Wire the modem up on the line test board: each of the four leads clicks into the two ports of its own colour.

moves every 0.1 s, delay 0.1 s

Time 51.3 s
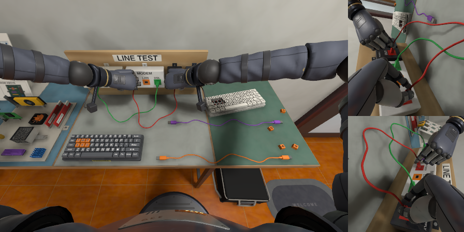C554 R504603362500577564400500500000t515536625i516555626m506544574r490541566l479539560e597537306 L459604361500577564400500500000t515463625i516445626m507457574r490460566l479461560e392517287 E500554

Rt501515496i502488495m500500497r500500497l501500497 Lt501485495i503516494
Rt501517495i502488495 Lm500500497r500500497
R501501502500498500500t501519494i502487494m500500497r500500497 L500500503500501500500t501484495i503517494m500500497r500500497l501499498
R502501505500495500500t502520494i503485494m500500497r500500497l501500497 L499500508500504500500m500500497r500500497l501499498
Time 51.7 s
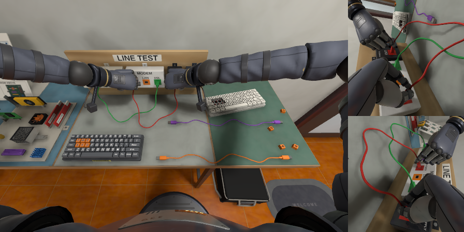C554 R504603362500577564400500500000t515537625i516552626m506544572r490541564l479539558e597537306 L459603362500577564400500500000t516462625i517446626m507457571r490460563l479461557e393517287 E500554

R502501508500493500500t502521493m500500497 L498500511501507500500m500500497r500500497l501499498
R503501512500493500500i503484494m500500497r500500497 L497499513501507500500t499483494m500500497r500500497l500500498
R503501514500495500500t500522493i501483493m500500497r500500497l500500498 L496500515500505501500
R503501516501497500500e481473500 L497500517500504501500i500518493m500500497r500499497l500500498
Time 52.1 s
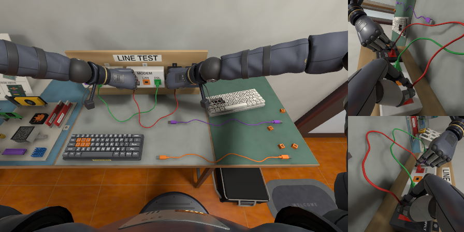C554 R504604364494577563400500491000t518538625i520554626m507544568r490540561l480539555e595530307 L459603364506577564400501509000t520461625i519446627m507457567r490460560l479460554e395515290 E500554

R504502517501498500500m500500497r500501497l500500498e478473500 L496500518
R505501517 L494500518
R502502516 L496501518m500499498r499499499l500499499
R498504515i494479492m500501498r499501499l500501499 L501504516
